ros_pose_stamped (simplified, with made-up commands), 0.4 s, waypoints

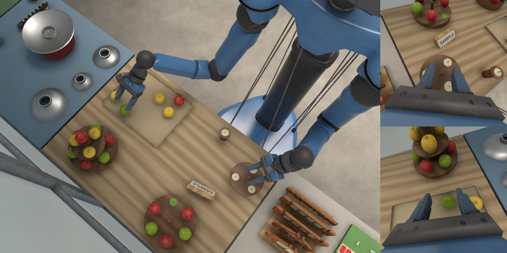R 506 -510 104, 72 -6 -69, -9 -100 -1, 61. L 429 97 133, 52 -43 -73, -63 -77 0, 40. Base. Camera 760 61 1373, -26 -21 -94, -62 78 0
right_pose: {position: {x: 0.5060, y: -0.5099, z: 0.1039}, orientation: {x: 0.919, y: -0.040, z: 0.392, w: 0.014}}
right_gripper: {position: 0.0610}
left_pose: {position: {x: 0.4285, y: 0.0969, z: 0.1335}, orientation: {x: 0.877, y: -0.313, z: 0.344, w: 0.124}}
left_gripper: {position: 0.0405}
base: {forward: 0.0000, left: 0.0000, turn_left: 0.000}

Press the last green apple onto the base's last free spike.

right_pose: {position: {x: 0.5015, y: -0.5165, z: 0.0723}, orientation: {x: 0.918, y: -0.055, z: 0.391, w: 0.027}}
left_pose: {position: {x: 0.4287, y: 0.0970, z: 0.1334}, orientation: {x: 0.877, y: -0.312, z: 0.343, w: 0.124}}
